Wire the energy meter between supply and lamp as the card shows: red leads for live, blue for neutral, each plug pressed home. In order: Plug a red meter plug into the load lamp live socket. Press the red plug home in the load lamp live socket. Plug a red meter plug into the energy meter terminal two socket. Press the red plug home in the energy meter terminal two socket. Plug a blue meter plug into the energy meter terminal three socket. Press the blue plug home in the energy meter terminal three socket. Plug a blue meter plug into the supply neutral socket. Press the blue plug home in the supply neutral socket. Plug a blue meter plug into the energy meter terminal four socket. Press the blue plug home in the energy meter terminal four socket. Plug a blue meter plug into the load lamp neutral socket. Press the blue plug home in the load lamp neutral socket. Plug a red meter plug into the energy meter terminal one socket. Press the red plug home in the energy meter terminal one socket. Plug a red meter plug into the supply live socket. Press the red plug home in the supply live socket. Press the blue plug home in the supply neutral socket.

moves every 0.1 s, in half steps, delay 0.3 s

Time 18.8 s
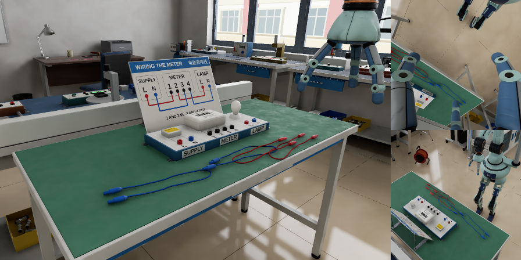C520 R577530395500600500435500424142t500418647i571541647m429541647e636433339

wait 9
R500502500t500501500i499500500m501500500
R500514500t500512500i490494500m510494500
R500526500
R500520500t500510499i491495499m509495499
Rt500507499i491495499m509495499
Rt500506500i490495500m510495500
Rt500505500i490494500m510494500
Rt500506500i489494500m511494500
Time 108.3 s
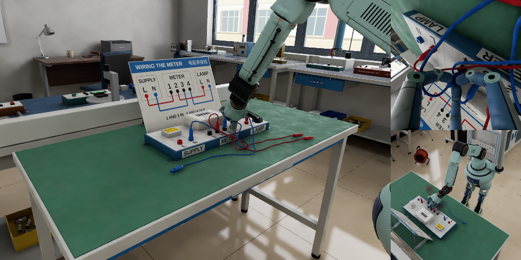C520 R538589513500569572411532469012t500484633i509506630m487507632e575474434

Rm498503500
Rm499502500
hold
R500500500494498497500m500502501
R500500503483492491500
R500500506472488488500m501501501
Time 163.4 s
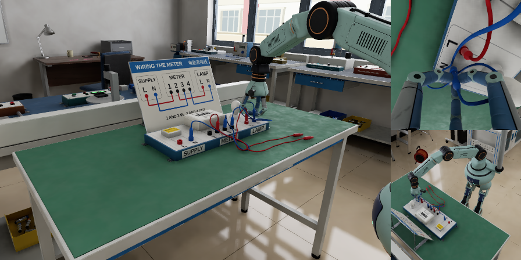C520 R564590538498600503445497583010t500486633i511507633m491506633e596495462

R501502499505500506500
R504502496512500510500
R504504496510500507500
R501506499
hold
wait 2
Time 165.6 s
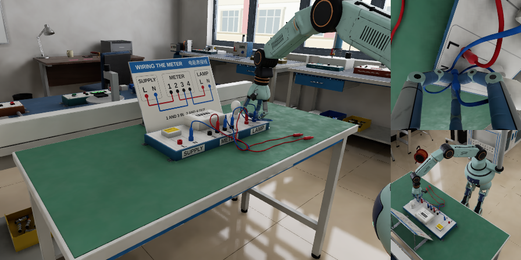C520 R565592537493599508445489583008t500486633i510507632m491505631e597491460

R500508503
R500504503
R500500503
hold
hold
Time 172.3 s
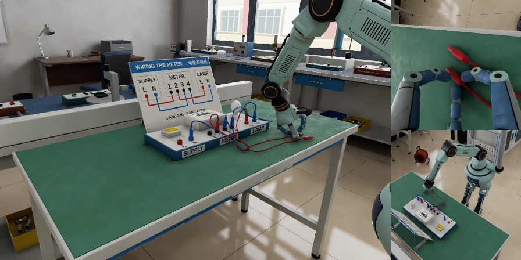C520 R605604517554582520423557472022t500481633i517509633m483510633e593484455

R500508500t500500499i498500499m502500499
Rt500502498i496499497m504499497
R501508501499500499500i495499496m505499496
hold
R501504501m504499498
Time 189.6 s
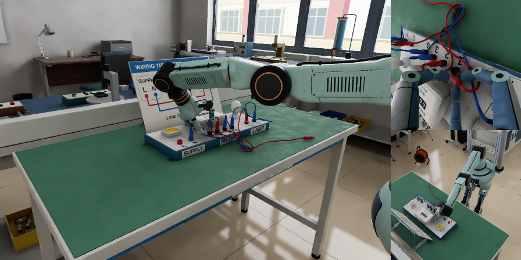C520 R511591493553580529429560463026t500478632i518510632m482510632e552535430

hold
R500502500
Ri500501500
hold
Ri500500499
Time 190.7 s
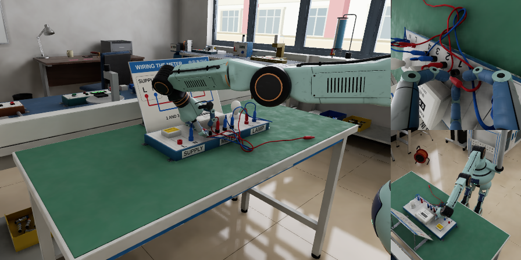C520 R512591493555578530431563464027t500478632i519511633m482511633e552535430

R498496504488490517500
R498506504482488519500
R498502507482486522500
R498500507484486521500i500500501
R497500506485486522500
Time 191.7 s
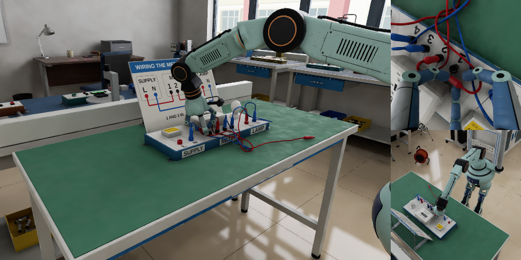C520 R511593495527594520427534440027t500478632i519511633m482511633e559501435

hold
hold
Ri500500499
hold
hold
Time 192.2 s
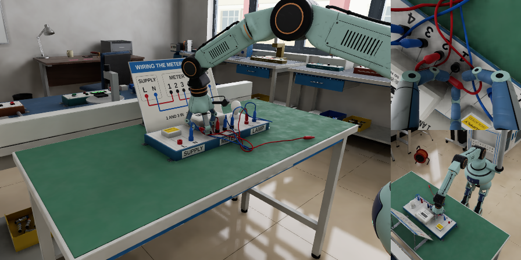C520 R510593496515598515430522432027t500478632i518510633m482511633e563496437

Rt500500501i500501500
hold
hold
R499502499497490500500t500502499i498499499m502499499
R497502497497478500500t500504498i495497498m505497498
R497502497499472501500t500501499i499499500m501499499
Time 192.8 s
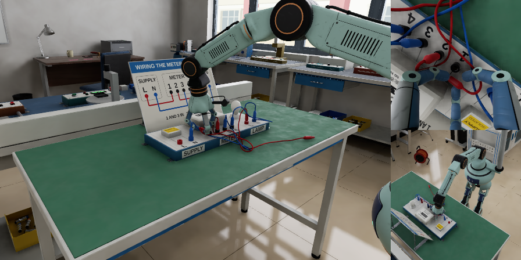C520 R510593496515598515430522432027t500478633i518511632m482511633e563496437

R499500499499472501500t500502499i497498499m503498499
R499500499499472501500t500500501i501500501m499501501
R497502497500472500500t500501500i499499500m501500500
R497500497500472500500t500502499i496498498m504498498
R497500497499474499500t500503499i496498498
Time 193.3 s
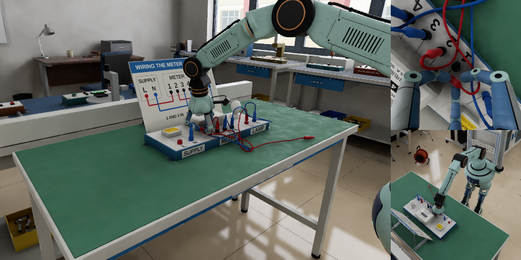C520 R510593495511598517445520419020t500481632i515509631m484509631e563493436

R499500499500484500500t500502499i498499499m503498499
Rt500501500i499500500
Rm501500500
Rt500500501i500500501
Rm500500501
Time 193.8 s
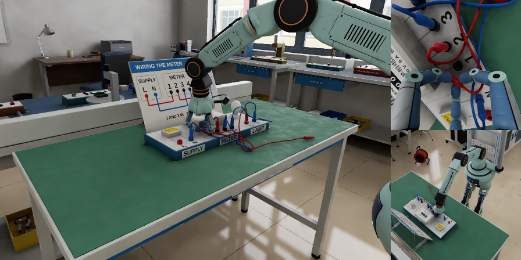C520 R509593495508598518463520409016t500483631i513508631m487508631e564491436

hold
hold
R500504503506500497500
R498504504510498496500
R498504504510496496500
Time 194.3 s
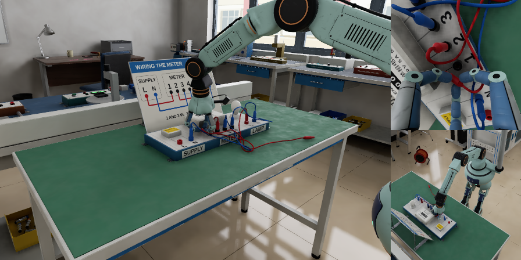C520 R509593495508598518463520409017t500483632i514508632m486508632e564490436

R500502503509498497500
R501502501506498497500
R500502500
hold
hold
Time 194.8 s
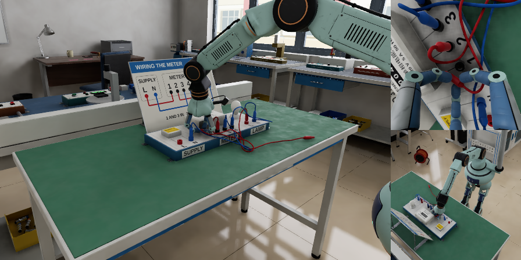C520 R509594496510596526465528410017t500483632i514508632m486508632e563490434

Rt500502500i497499499m503498499
Rt500503499i496498498m504497498
hold
Ri496498498m504497498
Rt500504498i495497497m505497497
hold
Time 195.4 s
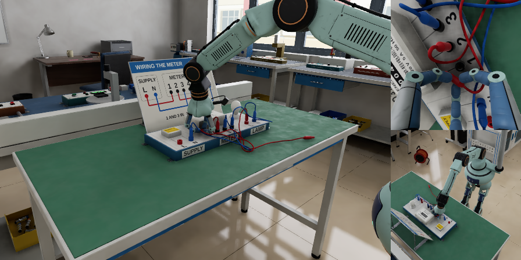C520 R509594496511596527466529410015t500484632i513508632m487508632e563490434

R500498500t500505498i494497497m506497496
R500492500i493497496m507496495
R503484497
R504476496t500503499
R504474493t500503499m508497496
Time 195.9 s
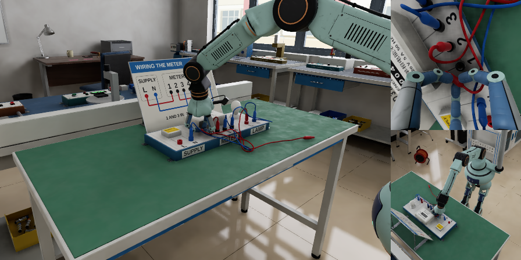C520 R509593496511596527466529410013t500486631i513506632m487507632e563490434

R504478493i493497497
R504486496
R503494497t500503499i492497496
Rm508496495
hold
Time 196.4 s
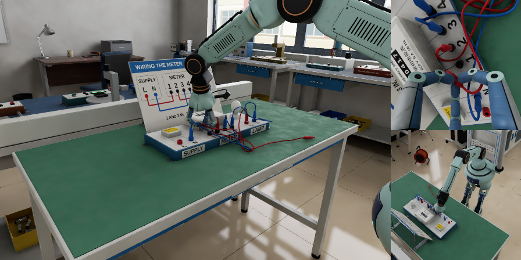C520 R510588494510596527466529410010t500488631i512505632m487506632e564485432

Rm509496495
hold
Rt500503499
hold
Ri492497495
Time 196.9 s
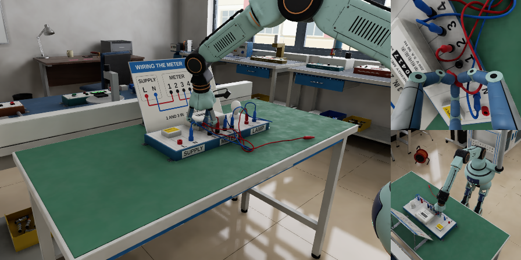C520 R510587494510596526466528410009t500489631i512505632m487506633e565485432

hold
hold
hold
hold
hold
hold
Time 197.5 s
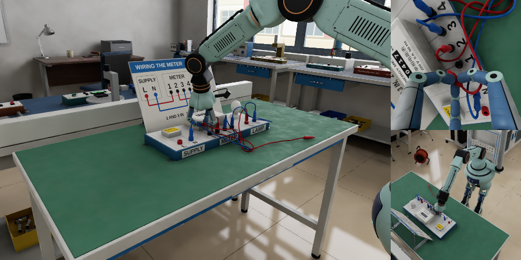C520 R510587494511596526466528410009t500489631i512505632m487506633e565485432

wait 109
R502488496500502500500
R503478494500504503500
R503478494500514511500t500502499i493498496m508497495
R502486496498524518500i493498497
R501488499498530524500
R501488499498532524500m507497496
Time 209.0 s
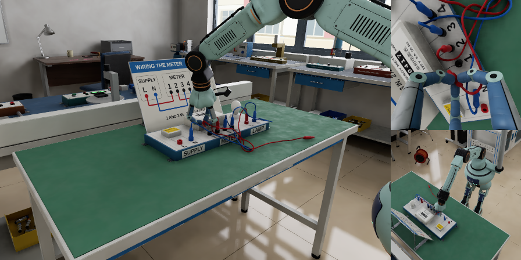C520 R510585493510596526465528411009t500489631i512505632m487506633e565483431

R501486499496534525500
R500486500493534525500i494498497
R503488500493534525500t500501500
R503488500492534524500
R503488500489534524500
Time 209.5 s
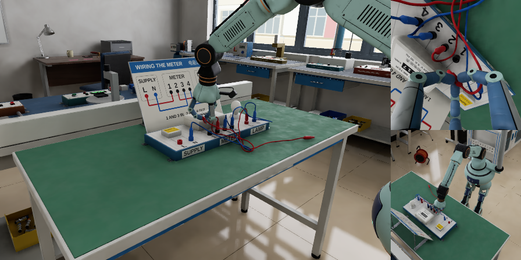C520 R510581493497597524437516424009t500489631i512505633m487505633e571475431

R503488500491534525500
R506488500489532524500
R506488500488532522500
R506490500486532524500
R508492500486532524500
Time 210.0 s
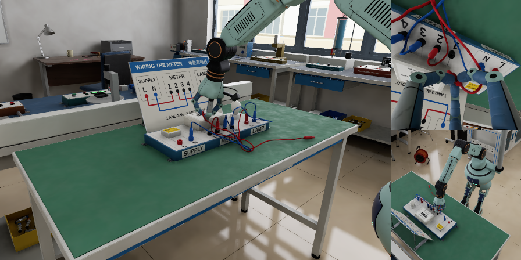C520 R511578492481596520414494449009t500489631i512505633m487505633e576469431

R510494499485532522500
R510498499482532522500
R511502500482532522500
R510506502482532522500
R510508505479530522500
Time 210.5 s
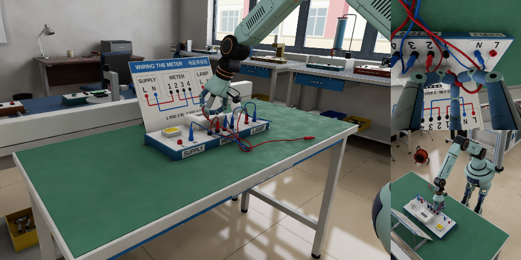C520 R512575492466593516407470479009t500489631i512505633m487505633e581465432

R508508506479530522500
R508510506479530522500
R507512504478528520500
R507512504481524518500
R504514504484518515500
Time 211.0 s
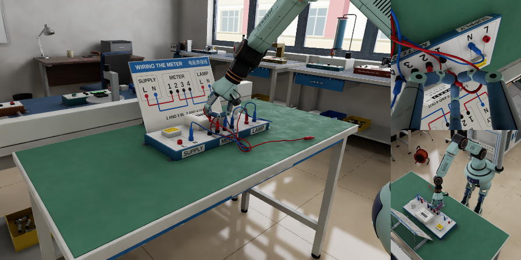C520 R514577493452587513414451514009t500489631i512505633m487505633e585464434

R504520504491510508500
R501522501
R500514500
hold
hold
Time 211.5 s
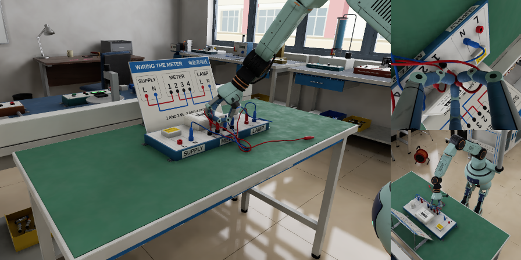C520 R516581494442581510427443538009t500489631i512505633m487505633e587467438

hold
hold
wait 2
R500510497497500500500t500503499i492498496m509497495
R500518497496500501500i492497495
R500516500t500503498m509497494
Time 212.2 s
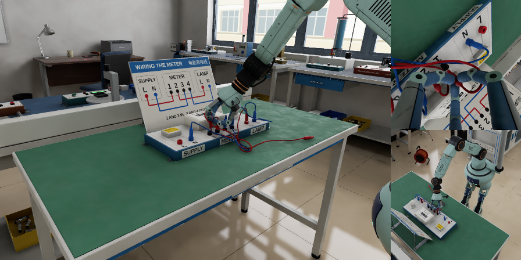C520 R516582494442581510427443538009t500489631i512505633m487505633e586468439

R500508503499500501500i491497495
R498506504
R496506504m509496494
R497508503
R500508500
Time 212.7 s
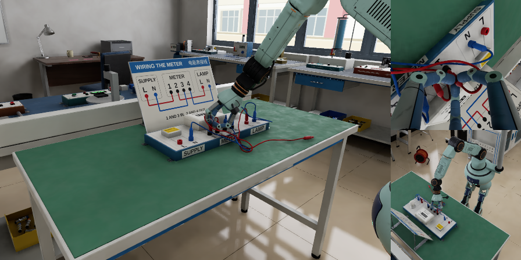C520 R516585494442581508427443539009t500490631i512505633m487506634e586470441

R501508499
R501510499
hold
hold
hold
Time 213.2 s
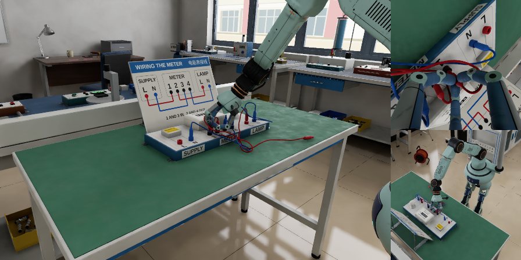C520 R516587494441581509428443539008t500491630i512504633m487506634e585471441

hold
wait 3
R500504497
R502502496
hold
R500504497
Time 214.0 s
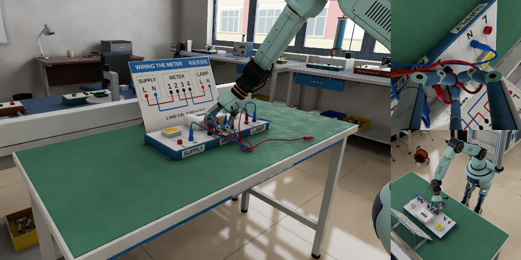C520 R516587494442581509427443539008t500491630i512504633m488506634e585472442

R501506499
R501508499
hold
hold
hold
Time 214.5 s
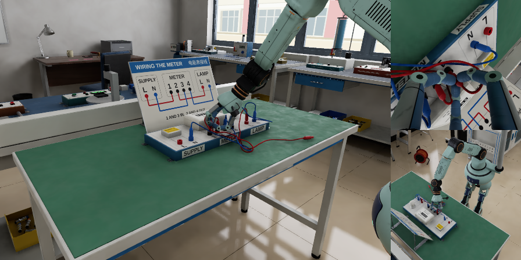C520 R516587494441581509427443539008t500491630i512504633m488507633e585471441

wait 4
R499504499t500501500i492499495m508495495
R500502500t500496501i497501497m503498497
R500502500500500500500t500491502i502504499m498501499
R500502500500500497500t500490502i504505500m496503499
R496500501499500490500i504505501m495502500
R490500504499500482500i503504500m496501500
R488502505501500475500i501502500
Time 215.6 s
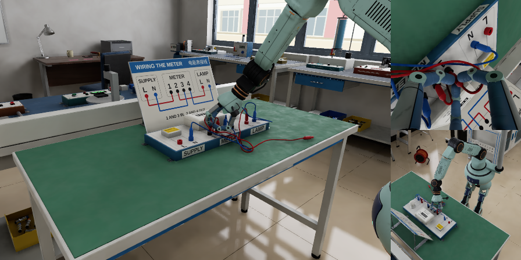C520 R516588494442581509427443539012t500487631i513505632m487508633e585471441

R490502510500502470500t500501501i499500500m501500500
R493500507501502469500t500504499i496497498m504498498
R497502506501502469500t500503500i498498500m503499500
R497504503501502472500t500502499i498498499m502499499
R498504504500502473500t500499501i501500501m499500501
